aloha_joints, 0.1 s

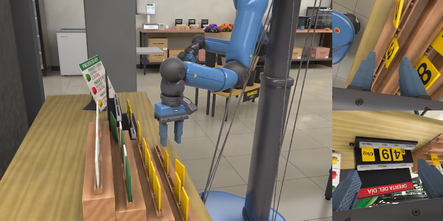R joints 1 -35 135 36 -65 -47, 345 -105 1058, 55 51 -65, -66 75 2, 94. L joints 43 8 99 0 -107 -106, 375 485 982, 0 0 -100, 90 44 0, 40. Torso joints 840. Base. Camera 401 1322 1383, -1 -94 -34, -100 1 2
[0.744, 0.134, 1.728, 0.006, -1.862, -1.858, 0.42, 0.025, -0.613, 2.355, 0.620, -1.135, -0.828, 1.00, 0.840, 0.000, 0.000, 0.000]

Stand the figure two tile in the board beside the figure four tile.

[0.845, 0.184, 1.644, -0.003, -1.826, -1.956, 0.42, 0.025, -0.613, 2.355, 0.620, -1.135, -0.828, 1.00, 0.840, 0.000, 0.000, 0.000]
